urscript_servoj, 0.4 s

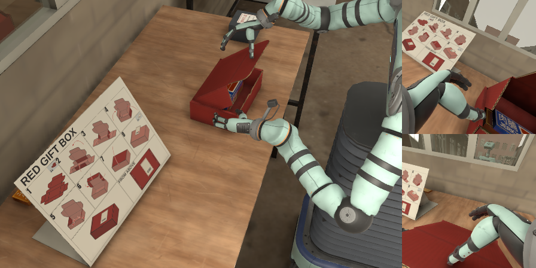R joints 59 28 -30 109 65 -101 111, 556 -10 220, 9 57 -82, 99 -15 0, 81, tips 12 -10 103, 18 89 104, 3 90 105. L joints 17 42 -27 119 6 -45 139, 534 166 111, 56 -76 -33, -80 -59 1, 57, tips 13 -5 105, 18 -74 105, 4 -74 106. Torso joints 219. Base. Camera 304 1119 1033, 22 -66 -72, -95 -32 0
servoj([1.0274, 0.4879, -0.5311, 1.8977, 1.1274, -1.7657, 1.9405]) # right
rq_move(0) # right
set_thumb([0.012, -0.010, 0.103]) # right
set_index([0.018, 0.089, 0.104]) # right
set_middle([0.003, 0.090, 0.105]) # right
servoj([0.2953, 0.7393, -0.4659, 2.0722, 0.0980, -0.7842, 2.4281]) # left
rq_move(76) # left
set_thumb([0.013, -0.005, 0.105]) # left
set_index([0.018, -0.074, 0.105]) # left
set_middle([0.004, -0.074, 0.106]) # left
set_torso([0.219])
set_base([0.000, 0.000, 0.0000])

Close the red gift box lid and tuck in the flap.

servoj([1.0258, 0.4873, -0.5326, 1.8987, 1.1229, -1.7645, 1.9411]) # right
set_thumb([0.012, -0.011, 0.103]) # right
servoj([0.3997, 0.7289, -0.5455, 1.9110, 0.0990, -0.5899, 2.3526]) # left
set_base([0.000, 0.000, 0.0001])
